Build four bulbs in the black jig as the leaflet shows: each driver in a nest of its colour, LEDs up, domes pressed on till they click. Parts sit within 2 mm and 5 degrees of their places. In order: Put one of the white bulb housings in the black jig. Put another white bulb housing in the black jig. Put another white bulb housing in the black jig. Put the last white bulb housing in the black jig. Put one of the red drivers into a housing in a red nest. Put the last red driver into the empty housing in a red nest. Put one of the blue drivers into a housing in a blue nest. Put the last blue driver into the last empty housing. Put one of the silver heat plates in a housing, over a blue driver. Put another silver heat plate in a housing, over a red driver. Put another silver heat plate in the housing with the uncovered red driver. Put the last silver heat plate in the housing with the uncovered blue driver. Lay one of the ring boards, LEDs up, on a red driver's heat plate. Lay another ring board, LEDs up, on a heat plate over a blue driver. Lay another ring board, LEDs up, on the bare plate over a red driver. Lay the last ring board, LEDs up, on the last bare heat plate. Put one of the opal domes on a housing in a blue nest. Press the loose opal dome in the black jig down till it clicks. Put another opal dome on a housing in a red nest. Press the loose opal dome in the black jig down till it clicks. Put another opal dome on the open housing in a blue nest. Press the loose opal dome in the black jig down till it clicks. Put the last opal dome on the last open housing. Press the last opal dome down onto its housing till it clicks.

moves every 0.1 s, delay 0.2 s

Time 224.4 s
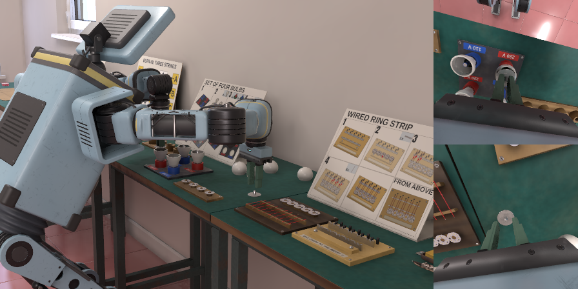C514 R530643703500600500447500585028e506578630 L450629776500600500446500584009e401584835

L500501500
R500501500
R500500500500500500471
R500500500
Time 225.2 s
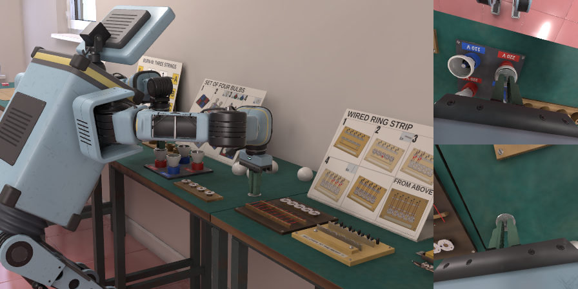C514 R530648703500600500447500585008e506580631 L450630776500600500446500584009e401585835

L500503500
L500506500
L500507500
L500506500
hold
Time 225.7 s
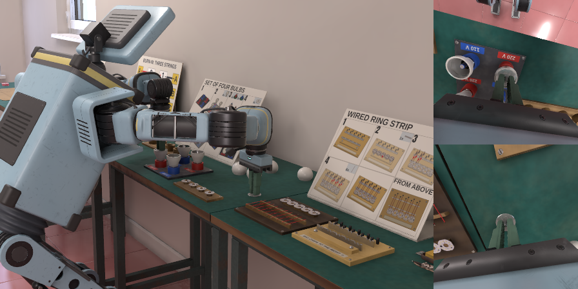C514 R530648703500600500447500585008e506580631 L450632776500600500446500584009e401586835

hold
hold
L500500500500500500510
L500500500500500500505
hold
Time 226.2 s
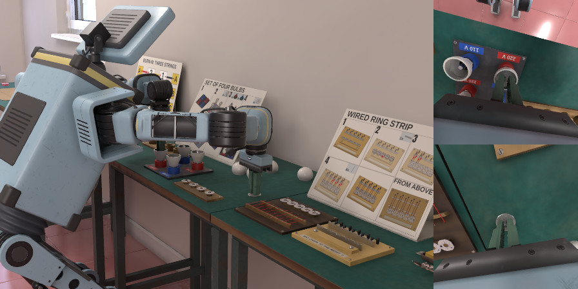C514 R530648703500600500447500585008e506580631 L450633776500600500446500584009e401587835

hold
hold
hold
hold
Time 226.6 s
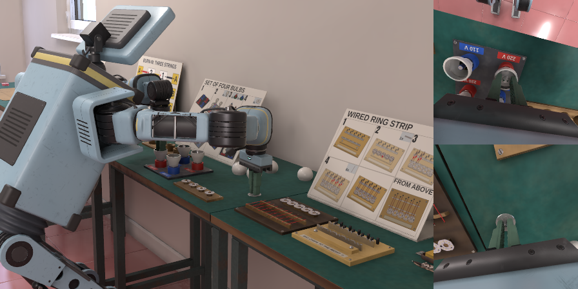C514 R530648703500600500447500585008e506580631 L450633776500600500446500584019e401587835

hold
R497495502 L499493500
R492486506 L498481501
R483481514 L490474510
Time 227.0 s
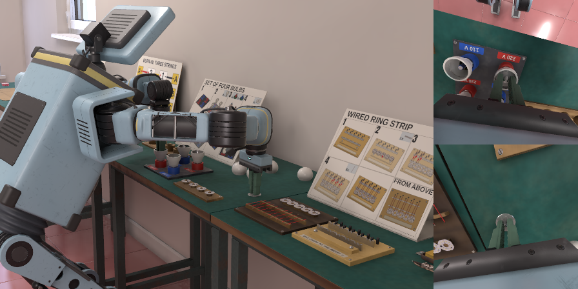C514 R530648703500600500447500585008e506580631 L450633776500600500446500584014e401587835

R471482523 L475477523
R463484529e506488520 L464482533500500500540e456490523
R460485531e507487525 L460486536500500500540
R460487531e507488528 L459488536500500501540
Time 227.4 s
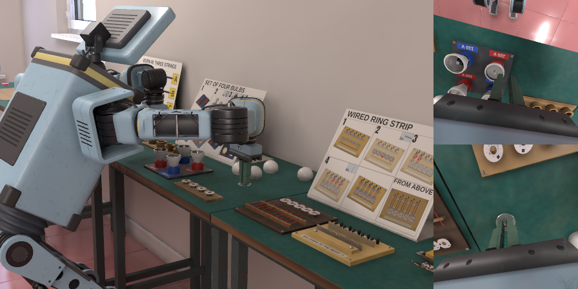C514 R520640711500600500447500585008e507578634 L443623783500600500446500584014e395582838

R461488531 L460489535500500501540
R461488531 L461491536500500500540
R460489531 L461493536501500500535
R460489531 L467499529
